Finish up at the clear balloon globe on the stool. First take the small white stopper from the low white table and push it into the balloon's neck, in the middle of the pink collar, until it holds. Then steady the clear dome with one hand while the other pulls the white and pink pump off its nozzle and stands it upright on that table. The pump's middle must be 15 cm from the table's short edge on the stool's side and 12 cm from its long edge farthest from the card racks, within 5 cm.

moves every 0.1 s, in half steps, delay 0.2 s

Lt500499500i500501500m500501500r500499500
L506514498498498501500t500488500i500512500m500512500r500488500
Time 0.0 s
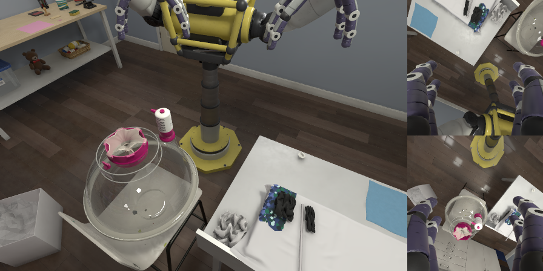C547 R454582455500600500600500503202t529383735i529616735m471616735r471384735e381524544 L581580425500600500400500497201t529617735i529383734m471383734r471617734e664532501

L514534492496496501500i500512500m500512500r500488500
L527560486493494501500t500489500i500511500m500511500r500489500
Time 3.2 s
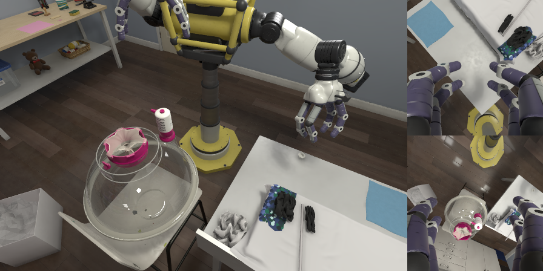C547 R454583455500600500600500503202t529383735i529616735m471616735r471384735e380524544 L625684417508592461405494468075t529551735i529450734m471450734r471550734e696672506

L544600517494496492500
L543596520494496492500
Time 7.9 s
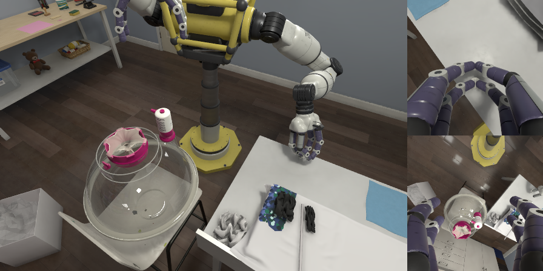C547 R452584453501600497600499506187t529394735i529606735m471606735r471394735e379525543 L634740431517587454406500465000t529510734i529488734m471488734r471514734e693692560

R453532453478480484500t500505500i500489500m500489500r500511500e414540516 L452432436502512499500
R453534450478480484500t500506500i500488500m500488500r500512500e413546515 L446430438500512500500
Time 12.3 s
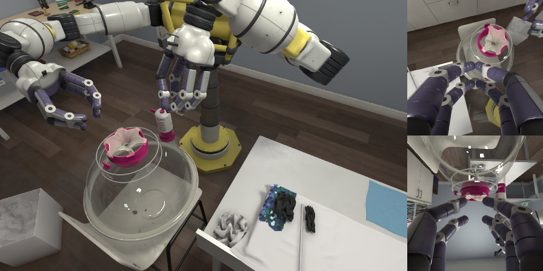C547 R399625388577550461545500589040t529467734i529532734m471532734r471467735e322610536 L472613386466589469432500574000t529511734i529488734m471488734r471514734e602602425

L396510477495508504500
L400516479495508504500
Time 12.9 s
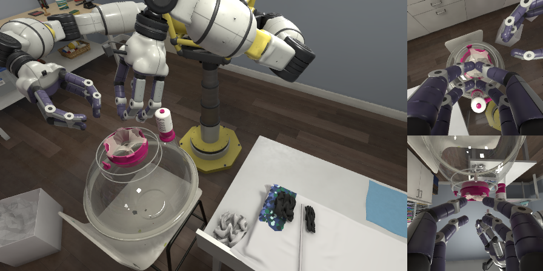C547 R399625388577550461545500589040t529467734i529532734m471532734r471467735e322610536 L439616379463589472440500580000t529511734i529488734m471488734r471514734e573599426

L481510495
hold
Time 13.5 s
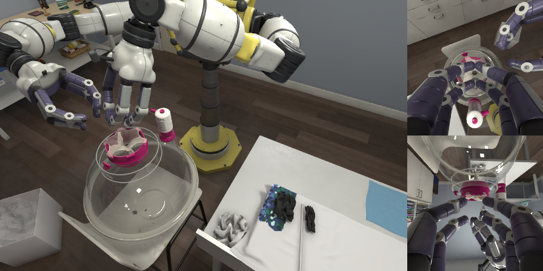C547 R399625388577550461546500589040t529467734i529532734m471532734r471467735e322610536 L432619378461588472441500581000t529511734i529488734m471488734r471514734e566600426

L474526477
L469536473
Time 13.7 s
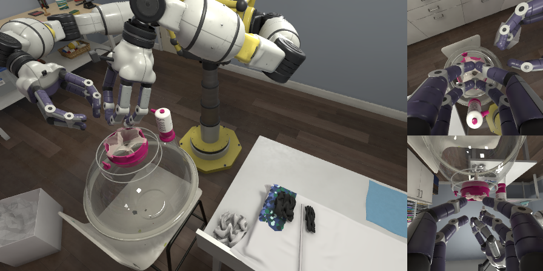C547 R399625388577550461546500589040t529467734i529532734m471532734r471467735e322610536 L431619377461587471441500581000t529511734i529488734m471488734r471514734e566600426

L472536477
L482532486
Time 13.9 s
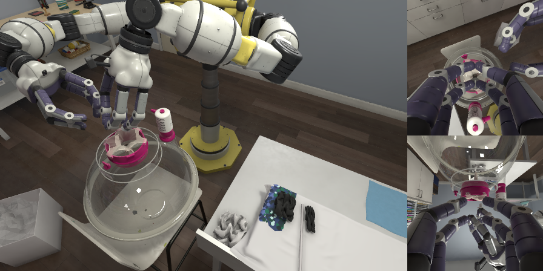C547 R399625388577550461546500589040t529467734i529532734m471532734r471467735e322610536 L428622374461588472442500581000t529511734i529488734m471488734r471514734e564601427

L489528493
L495528496
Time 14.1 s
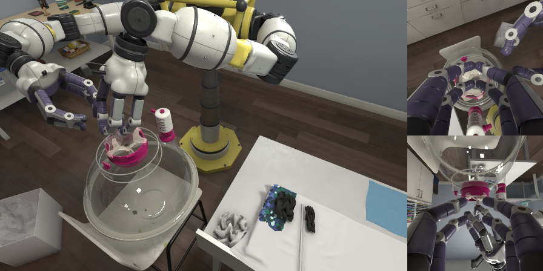C547 R399625388577550461546500589040t529467734i529532734m471532734r471467735e322610536 L426626372461588473442500581000t529511734i529488734m471488734r471514734e561602427

L498528497
L499524498
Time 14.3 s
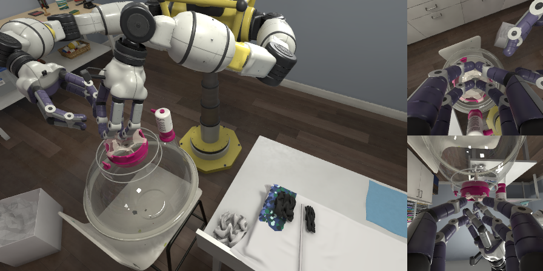C547 R399625388577550461546500589040t529467734i529532734m471532734r471467735e322610536 L425629372461588472441500581000t529511734i529488734m471488734r471514734e560604427

L500518500
L500514500
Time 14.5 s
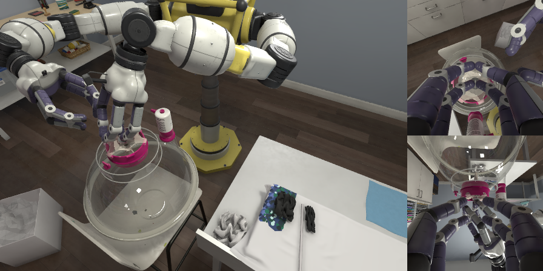C547 R399625388577550461546500589040t529467734i529532734m471532734r471467735e322610536 L424632371461588472441500581000t529511734i529488734m471488734r471514734e561605426

L502512499
L502508499
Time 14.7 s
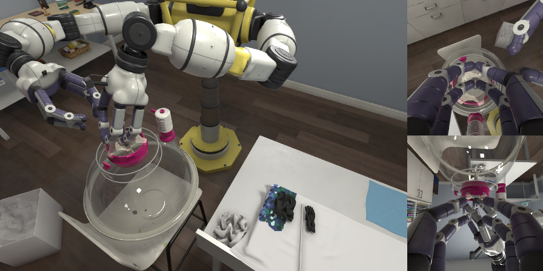C547 R399625388577550461546500589040t529467734i529532734m471532734r471467735e322610536 L424634371461587471441500581000t529511734i529488734m471488734r471514734e561607426

L500504500
hold
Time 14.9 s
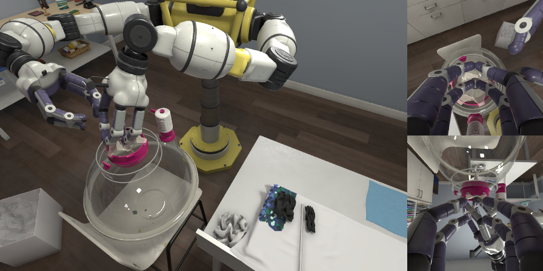C547 R399625388577550461546500589040t529467734i529532734m471532734r471467735e322610536 L424635371461587471441500581000t529511734i529488734m471488734r471514734e562608426

hold
hold
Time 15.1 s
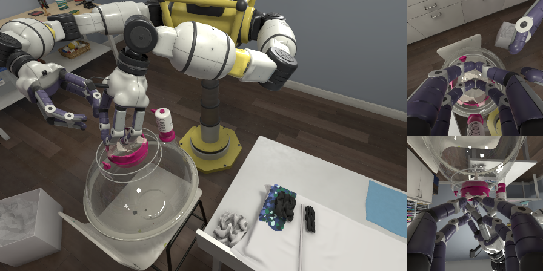C547 R399625388577550461546500589040t529467734i529532734m471532734r471467735e322610536 L424635371461587471441500581000t529511734i529488734m471488734r471514734e562608426

hold
L500496500
L500492500
L500490500
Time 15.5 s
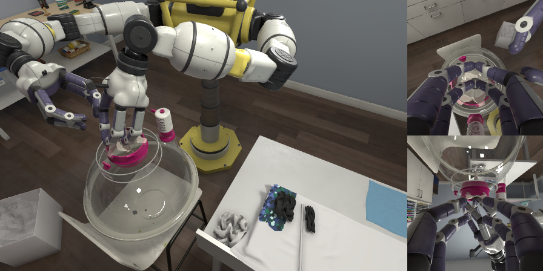C547 R399625388577550461546500589040t529467734i529532734m471532734r471467735e322610536 L424635371461587472441500581000t529511734i529488734m471488734r471514734e562608426

L500492500
hold
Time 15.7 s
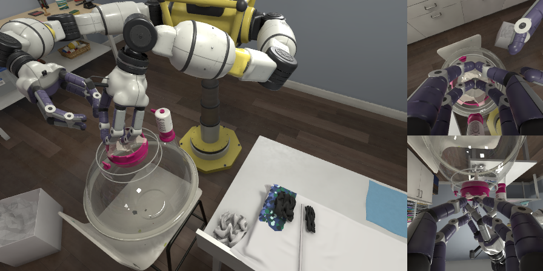C547 R399625388577550461546500589040t529467734i529532734m471532734r471467735e322610536 L424634371461587472441500581000t529511734i529488734m471488734r471514734e562607426

L500498500
hold
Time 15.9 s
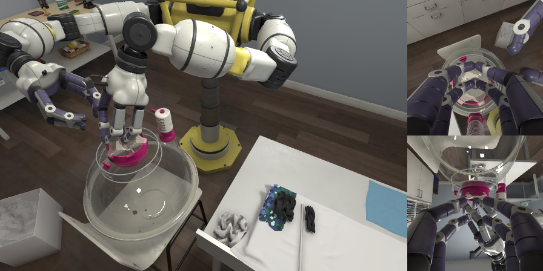C547 R399625388577550461546500589040t529467734i529532734m471532734r471467735e322610536 L424634371461587472441500581000t529511734i529488734m471488734r471514734e561607426

hold
Lt500501499i500500499m500500499r500499499
Lt500513500i500489500m500489500r500510500
Lt500523501i500476501m500476501r500522501
Lt500527501i500473501m500473501r500525501
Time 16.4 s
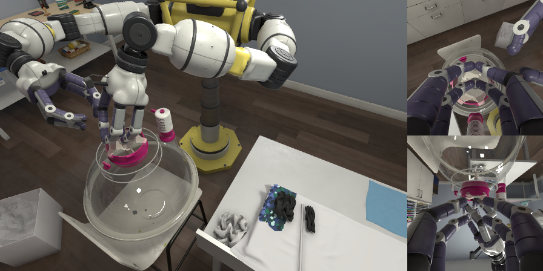C547 R399625388577550461546500589040t529467734i529532734m471532734r471467735e322610536 L424634371461587472441500581000t529511734i529488734m471488734r471514734e561607426

hold
hold
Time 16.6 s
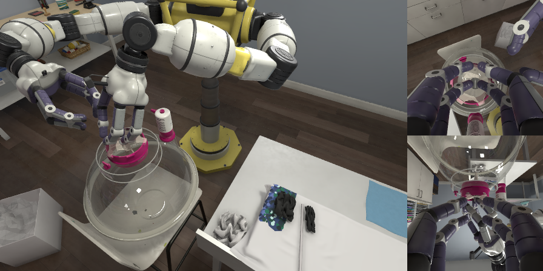C547 R399625388577550461546500589040t529467734i529532734m471532734r471467735e322610536 L424633371461587472441500581019t529523734i529479734m471478734r471523734e561607426

hold
hold
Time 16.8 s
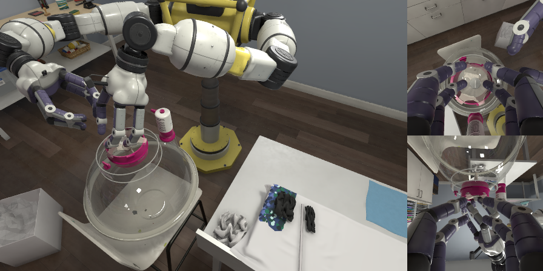C547 R399625388577550461546500589040t529467734i529532734m471532734r471467735e322610536 L424633371461587472441500581051t529539735i529462735m471462735r471538735e561607426

hold
hold
L506488505502498499500
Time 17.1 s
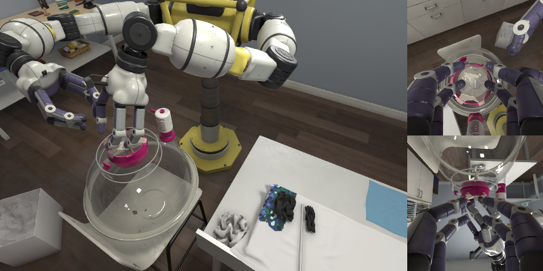C547 R399625388577550461546500589040t529467734i529532734m471532734r471467735e322610536 L424633371461587472441500581055t529541735i529460735m471459735r471541735e561607426

L517470512503496498500
L527450522505494496500
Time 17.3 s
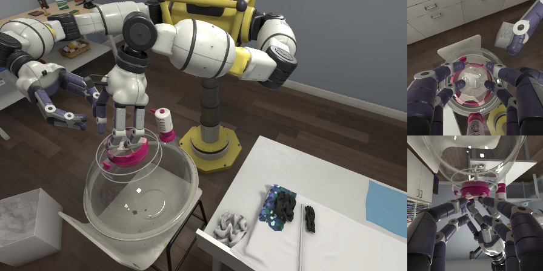C547 R399625388577550461546500589040t529467734i529532734m471532734r471467735e322610536 L425633372461588472441500581055t529541735i529459735m471459735r471541735e561607426

L536442530506492495500
R508506497 L544444534507492492500
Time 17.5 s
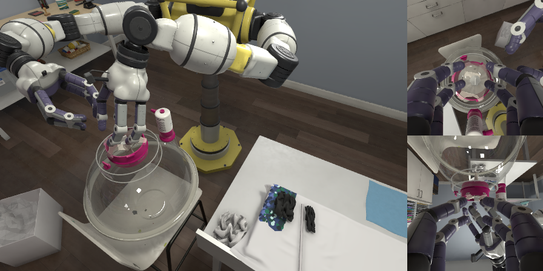C547 R399625388577550461546500589040t529467734i529532734m471532734r471467735e322610536 L427629373462588472440499580055t529541735i529459735m471459735r471541735e562605426

R521514488 L551454539510490490500e508472504
R532522483 L556462545513486487500
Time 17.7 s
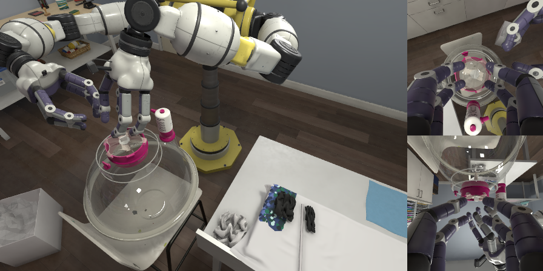C547 R399625388577550461546500589040t529467734i529532734m471532734r471467735e322610536 L431623377464589472437499578056t529541735i529459735m471459735r471541735e563601427

R534524481 L561474549516482485500
R532524483 L565486551518480484500e520444510
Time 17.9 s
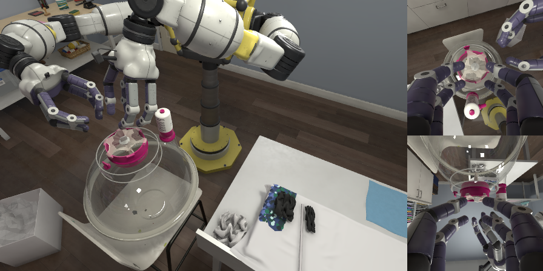C547 R402627387577550461545500589040t529467734i529532734m471532734r471467735e323610535 L437618382468591474434498575056t529541735i529459735m471459735r471541735e565598427

R533526484e510508487 L566498552518478481500e535422516
R529528488e508508491 L565510548518480481500e539420518
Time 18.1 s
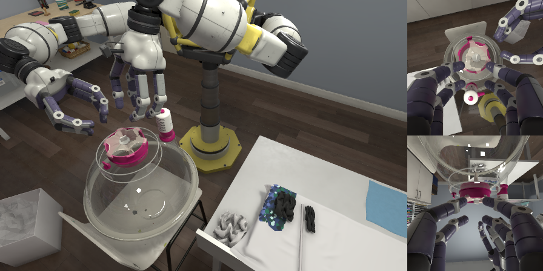C547 R405630385577550461545500589040t529467734i529532734m471532734r471467735e325612533 L444616387473594477429497570056t529541735i529459735m471459735r471541735e567595427

R518526491e504510495 L555526541518482484500e534434517
R509530493e500512497 L541540529516484488500e523464510
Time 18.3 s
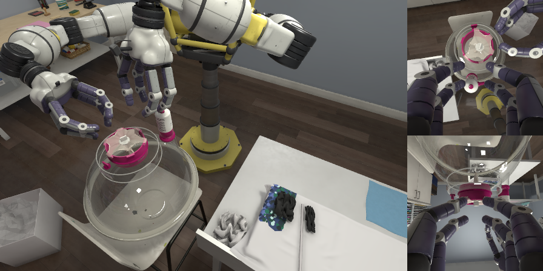C547 R409633383577550461545500589040t529467734i529532734m471532734r471467735e326613531 L451616393481596479423498564056t529541735i529459735m471459735r471541735e571588428

R505530496e500514500 L528554519515488491500e512500499
R503522498e498512501 L516560511512492493500e501522492
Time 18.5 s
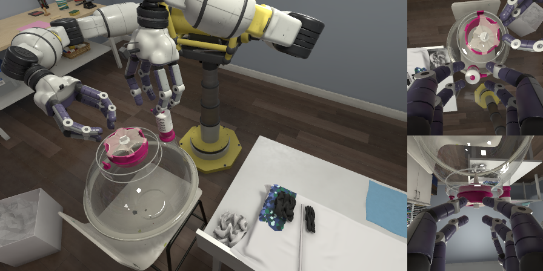C547 R411636382577550461546500589040t529467734i529532734m471532734r471467735e327614530 L457620397487598483419499558056t529541735i529459735m471459735r471541735e576580430

R502516499e498508501 L506564505508494494500e495528491
R500514500 L501562502506494495500e494526492
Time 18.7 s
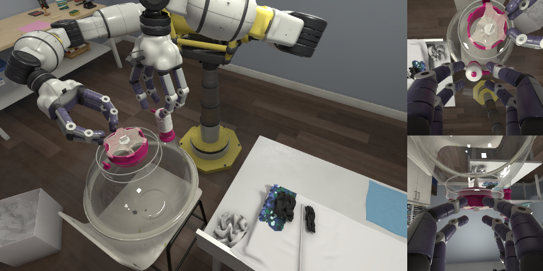C547 R411639382577550461546500589040t529467734i529532734m471532734r471467735e327615530 L460625399490599487416499555056t529541735i529459735m471459735r471541735e578580430

R498512501 L499554498505496496500
R500510500 L499546498505498496500
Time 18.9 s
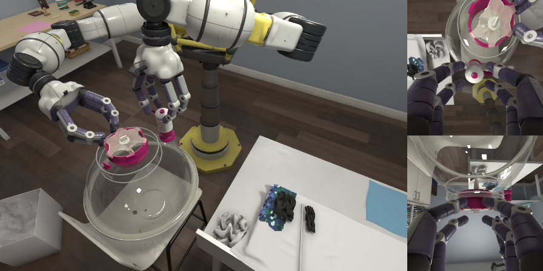C547 R411640382577550461546500589040t529467734i529532734m471532734r471467735e327616530 L460632399492599488415500553056t529541735i529459735m471459735r471541735e578583429

L500542500503498498500
L500532500
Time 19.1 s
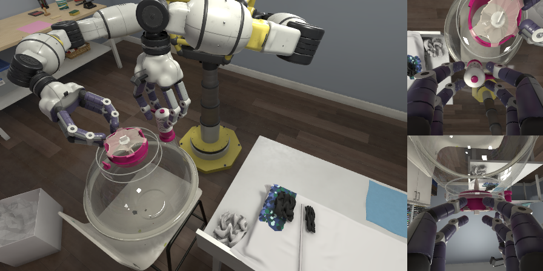C547 R411641382577550460546500589040t529467734i529532734m471532734r471467735e326617530 L460638399494599490414500552056t529541735i529459735m471459735r471541735e577585428

L500514500
Ri500501501
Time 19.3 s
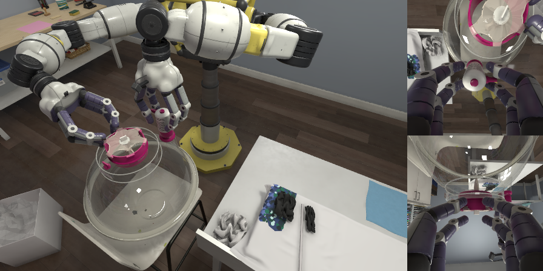C547 R411641382577550460546500589039t529467734i529532734m471532734r471467735e326617530 L460642399495599491414500551056t529541735i529459735m471459735r471541735e577588428

hold
hold
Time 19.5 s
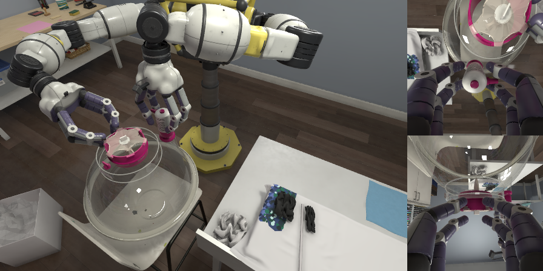C547 R411641382577550461546500589039t529467734i529532734m471532734r471467735e326617530 L460643399495599491414500551056t529541735i529459735m471459735r471541735e577589427

Rt500500501 Lt500494500i500506500m500506500r500494500
hold
Lt500494500m500506500
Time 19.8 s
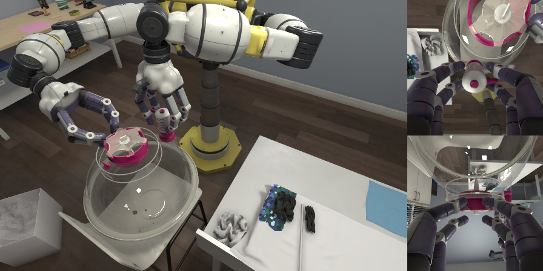C547 R411641382577550461546500589039t529467734i529532734m471532734r471467735e326617530 L460643399495599491414500551056t529541735i529459735m471459735r471541735e577589427

Rt501500500 Lt500495500i500506500m500506500r500494500
Ri500502501 Lt500495500i500505500m500506500r500494500
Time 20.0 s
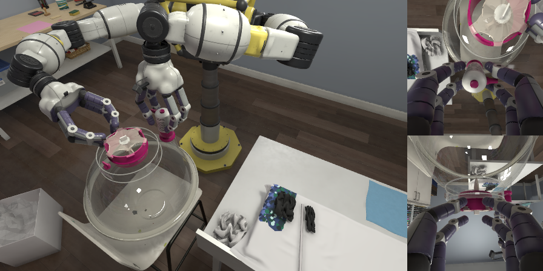C547 R411641382577550461546500589039t529467735i529532734m471532734r471467735e326617530 L460643400494599491414500551047t529536735i529463735m471463735r471537735e577589427

Lt500495500i500505500m500506500r500494500
R500508500 Lt500495500i500505500m500506500r500494500
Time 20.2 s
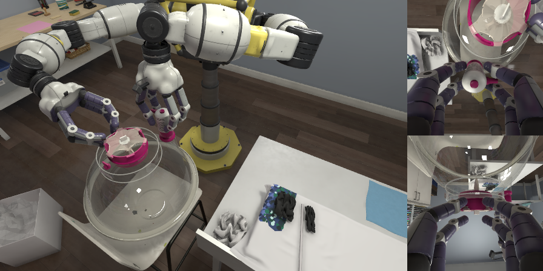C547 R411641382577550460546500589039t529467735i529532734m471532734r471467735e326617530 L460643400494599491414500551042t529534735i529466735m471466735r471534735e577589427

Lt500495500i500506500m500506500r500494500
R500508500500500500500 Lt500495500i500501500m500506500r500494500
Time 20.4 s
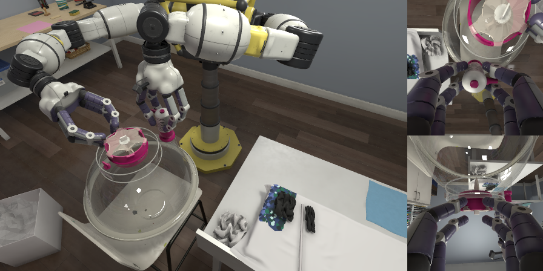C547 R411641382577550460546500589039t530468735i529532735m471532734r471467735e326617530 L460643399494599491414500551035t529530735i529469735m471470735r471530735e577589427

Lt500499500m500506500r500494500
Lm500501499r500494499
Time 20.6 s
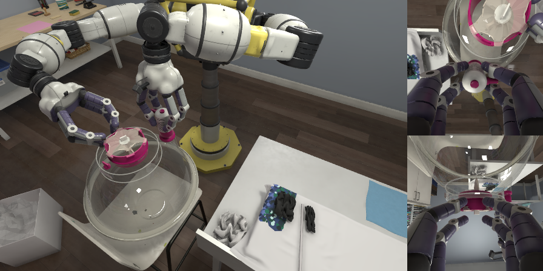C547 R411641382577550461546500589039t530468735i529533735m471532734r471467735e326617530 L460643399494599491414500551031t529527735i529471735m471473735r471527735e577589427

Rt500499500 Li500500499r500494499
Lt500493497i500510497m500510496r500492497
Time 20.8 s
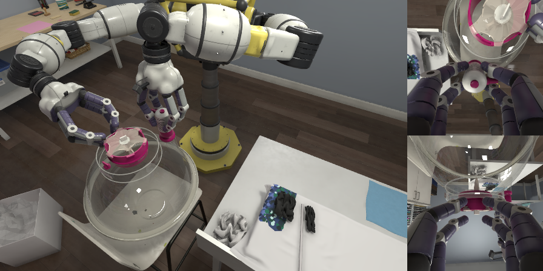C547 R411641382577550460545500589039t530468735i529533735m471532734r471467735e326617530 L460643399494599491414500551030t529526735i529470735m471475736r471524735e577589427

Lt500482493i500525491m500526490r500479491
Lt500473489i500539484m500539483r500466483
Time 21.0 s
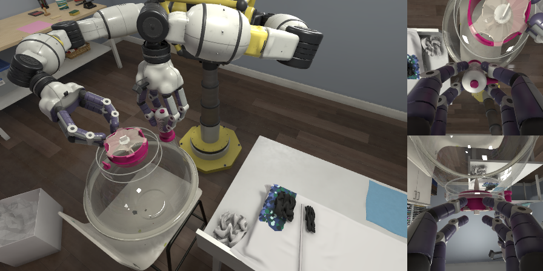C547 R411641382577550460545500589039t530468735i529533735m471532734r471467735e326617530 L460643400494599491414500551031t530526735i529470735m471474735r471521735e577589427

L499498498t500474489i500538483r500467484
Lt499474489i500538483
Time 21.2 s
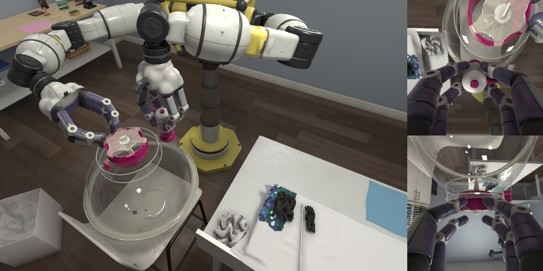C547 R411641382577550460546500589039t530467735i529532735m471532734r471467735e326617530 L460643400495599491414500551026t530524734i529473734m471479734r471519733e577589427

Lt499473488i500540482m500534483r500468484
Ri500503500 Lt499477491i500533486m500527488r500474488
